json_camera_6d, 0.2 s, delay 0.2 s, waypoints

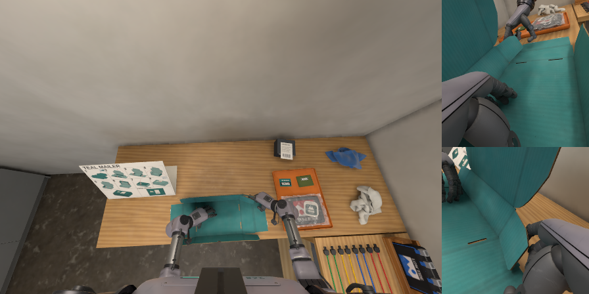R 205 348 906, -30 50 81, -64 -74 21, 29, tips 16 16 108, 24 77 110, 5 44 74, -11 40 66, -27 38 60. L -83 436 878, 25 52 82, -77 62 -16, 96, tips 17 14 122, 26 -105 124, 5 -106 125, -16 -108 121, -40 -102 103. Base. Head 0 69. Camera 1793, 0 -36 -93
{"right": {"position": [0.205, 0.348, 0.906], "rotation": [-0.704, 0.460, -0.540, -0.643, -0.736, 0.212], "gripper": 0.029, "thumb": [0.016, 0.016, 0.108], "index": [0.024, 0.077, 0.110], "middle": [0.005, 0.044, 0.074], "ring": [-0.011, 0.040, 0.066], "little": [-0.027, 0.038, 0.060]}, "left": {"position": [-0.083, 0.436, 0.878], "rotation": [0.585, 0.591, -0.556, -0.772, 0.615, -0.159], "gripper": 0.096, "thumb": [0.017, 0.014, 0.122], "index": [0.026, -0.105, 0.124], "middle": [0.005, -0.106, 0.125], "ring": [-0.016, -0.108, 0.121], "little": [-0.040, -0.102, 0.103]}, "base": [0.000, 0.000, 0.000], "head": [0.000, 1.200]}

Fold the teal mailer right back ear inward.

{"right": {"position": [0.195, 0.350, 0.897], "rotation": [-0.733, 0.426, -0.530, -0.580, -0.798, 0.161], "gripper": 0.030, "thumb": [0.016, 0.016, 0.108], "index": [0.024, 0.076, 0.109], "middle": [0.005, 0.044, 0.074], "ring": [-0.011, 0.040, 0.066], "little": [-0.027, 0.038, 0.060]}, "left": {"position": [-0.083, 0.441, 0.887], "rotation": [0.571, 0.598, -0.562, -0.777, 0.615, -0.135], "gripper": 0.090, "thumb": [0.007, 0.004, 0.124], "index": [0.026, -0.105, 0.124], "middle": [0.005, -0.107, 0.125], "ring": [-0.016, -0.103, 0.123], "little": [-0.040, -0.102, 0.103]}, "base": [0.000, 0.000, 0.000], "head": [-0.001, 1.200]}
